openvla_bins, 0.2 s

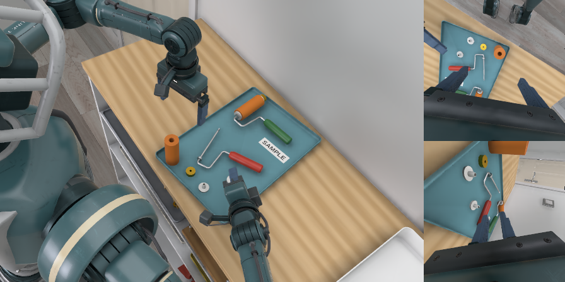R 59 91 951, -8 -51 86, -35 -79 -50, 25. L -71 -82 914, -6 59 81, -76 -55 34, 110. Base. Camera 908, 6 -59 -81

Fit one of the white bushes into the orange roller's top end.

127 125 129 141 133 103 57 128 128 128 128 128 128 255 128 128 128
